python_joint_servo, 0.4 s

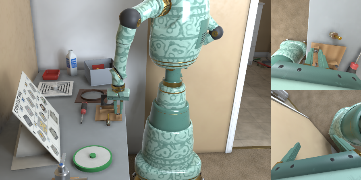R joints -49 1 -2 123 134 108 151, 12 -276 799, -29 -20 -94, -1 98 -21, 110. L joints 48 93 -120 105 57 -22 -22, 111 520 830, 1 -1 -100, 91 40 0, 16. Torso joints 450. Base. Camera -556 1741 1579, 39 -82 -41, -90 -43 2
right.servo_j([-0.857, 0.018, -0.037, 2.144, 2.331, 1.878, 2.643])
right.gripper.move(0.110)
left.servo_j([0.846, 1.629, -2.100, 1.835, 1.001, -0.388, -0.389])
left.gripper.move(0.016)
torso.move(0.450)
base.move(0.000, 0.000, 0.000)

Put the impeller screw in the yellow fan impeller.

right.servo_j([-0.857, 0.017, -0.038, 2.145, 2.329, 1.879, 2.643])
left.servo_j([0.835, 1.591, -2.114, 1.799, 0.960, -0.359, -0.348])
